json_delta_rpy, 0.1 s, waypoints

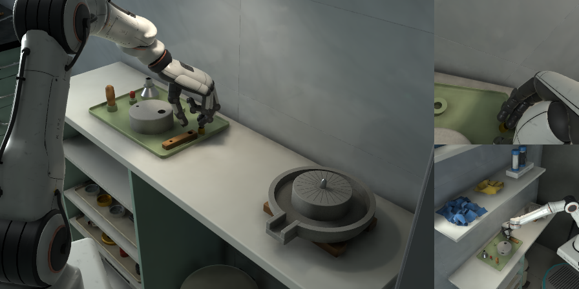R 535 478 44, 0 0 -100, 98 -22 0, 25, tips 21 43 177, 33 90 178, 9 89 178, -14 57 94, -30 55 85. Camera 92 -652 728, 35 77 -53, 91 -42 0

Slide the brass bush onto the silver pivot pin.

{"arm": {"position": {"x": 0.0, "y": 0.0, "z": -6.0}, "rotation": {"roll": -0.6, "pitch": 0.2, "yaw": 0.1}, "grip": 0.19, "thumb": {"thumb_x": 0.1, "thumb_y": -0.1, "thumb_z": 0.0}, "index": {"index_x": 0.5, "index_y": -0.1, "index_z": 0.1}, "middle": {"middle_x": -0.1, "middle_y": 0.1, "middle_z": -0.4}, "ring": {"ring_x": -0.1, "ring_y": -0.6, "ring_z": -0.4}, "little": {"little_x": 0.0, "little_y": 0.5, "little_z": -0.5}}}
